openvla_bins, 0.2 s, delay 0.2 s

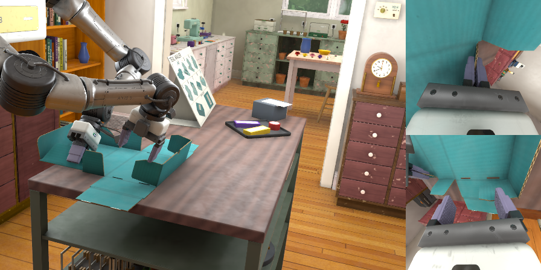R -172 36 1182, -38 84 38, 87 46 -15, 80. L -369 71 1284, -28 88 -40, -16 -45 -88, 2. Base. Camera 1371, 8 -95 -31

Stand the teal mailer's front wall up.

128 128 128 128 128 128 191 128 128 128 128 128 128 0 128 128 128
